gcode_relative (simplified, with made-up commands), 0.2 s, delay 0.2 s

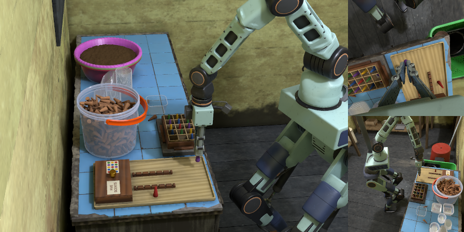R 397 -130 89, 0 0 -100, 37 93 0, 6. Base. Camera 1174 1014 1109, -43 -72 -54, -87 49 3

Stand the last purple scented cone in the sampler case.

G91 G1 X-5.3 Y-39.4 Z1.4 A0.0 B0.0 C0.0 S3.8
